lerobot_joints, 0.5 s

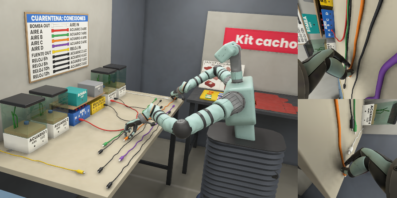R joints 75 89 -83 111 51 -80 75, 543 -475 832, 0 -67 -74, 100 0 0, 0, tips 14 32 103, 14 48 105, 5 37 55. L joints 58 61 -48 102 51 -104 64, 606 361 832, 5 66 -75, -100 7 -1, 0, tips 13 -29 103, 14 -47 104, 5 -37 55. Torso joints 164. Base. Camera 80 1649 1501, 29 -91 -30, -94 -33 7
{"right_j1.pos": 74.6, "right_j2.pos": 88.7, "right_j3.pos": -83.5, "right_j4.pos": 110.8, "right_j5.pos": 51.0, "right_j6.pos": -80.4, "right_j7.pos": 75.0, "right_grip.pos": 0, "right_thumb_x.pos": 13.5, "right_thumb_y.pos": 31.6, "right_thumb_z.pos": 103.3, "right_index_x.pos": 14.2, "right_index_y.pos": 47.6, "right_index_z.pos": 104.5, "right_middle_x.pos": 5.2, "right_middle_y.pos": 36.7, "right_middle_z.pos": 55.0, "left_j1.pos": 57.7, "left_j2.pos": 61.3, "left_j3.pos": -47.8, "left_j4.pos": 102.0, "left_j5.pos": 51.4, "left_j6.pos": -104.0, "left_j7.pos": 64.3, "left_grip.pos": 0, "left_thumb_x.pos": 12.8, "left_thumb_y.pos": -29.2, "left_thumb_z.pos": 103.3, "left_index_x.pos": 13.6, "left_index_y.pos": -46.8, "left_index_z.pos": 104.5, "left_middle_x.pos": 5.3, "left_middle_y.pos": -36.8, "left_middle_z.pos": 55.0, "t1.pos": 163.9, "forward.pos": 0.0, "left.pos": 0.0, "turn_left.pos": 0.0}

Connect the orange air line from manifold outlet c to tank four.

{"right_j1.pos": 81.3, "right_j2.pos": 93.1, "right_j3.pos": -79.8, "right_j4.pos": 115.3, "right_j5.pos": 61.4, "right_j6.pos": -87.4, "right_j7.pos": 69.7, "right_grip.pos": 0, "right_thumb_x.pos": 13.1, "right_thumb_y.pos": 34.5, "right_thumb_z.pos": 102.4, "right_index_x.pos": 14.6, "right_index_y.pos": 43.5, "right_index_z.pos": 103.6, "right_middle_x.pos": 5.2, "right_middle_y.pos": 37.7, "right_middle_z.pos": 52.9, "left_j1.pos": 63.6, "left_j2.pos": 64.5, "left_j3.pos": -43.7, "left_j4.pos": 109.0, "left_j5.pos": 65.8, "left_j6.pos": -120.5, "left_j7.pos": 69.9, "left_grip.pos": 0, "left_thumb_x.pos": 13.8, "left_thumb_y.pos": -34.2, "left_thumb_z.pos": 102.8, "left_index_x.pos": 14.6, "left_index_y.pos": -41.9, "left_index_z.pos": 103.5, "left_middle_x.pos": 5.3, "left_middle_y.pos": -37.7, "left_middle_z.pos": 53.8, "t1.pos": 162.9, "forward.pos": 0.0, "left.pos": 0.0, "turn_left.pos": 0.0}
